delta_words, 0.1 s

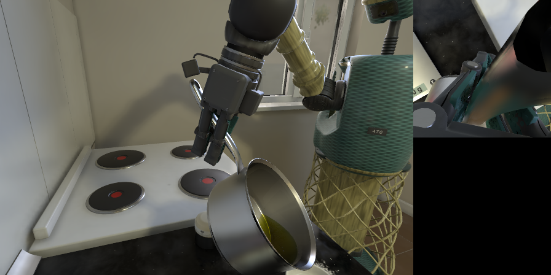R 3 140 361, -30 94 15, 45 1 89, 3. Camera 361, 0 31 95, 100 -1 0

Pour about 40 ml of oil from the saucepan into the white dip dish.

R right 1 up 3 tipnear 1 tipright 1 close 3
